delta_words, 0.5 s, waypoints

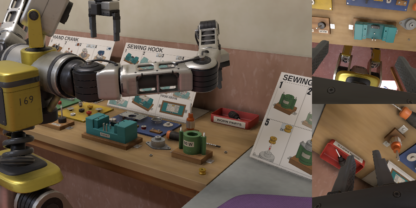R 201 406 1450, 15 97 21, -94 20 -27, 29. L -181 241 1524, 0 100 0, 75 0 -67, 110. Base. Camera 608, 0 31 95, 100 0 0

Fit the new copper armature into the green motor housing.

R left 72 down 56 away 53 tipnear 12 ccw 11 tipleft 8 open 2 B500500500
